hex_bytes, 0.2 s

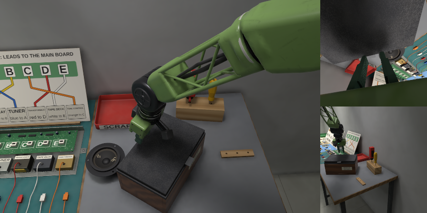R -71 675 511, -21 97 13, -52 0 -85, 32. Base. Camera 840, -2 72 69, 100 2 0

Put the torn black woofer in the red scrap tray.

61D8868F98028E281BB79800800800
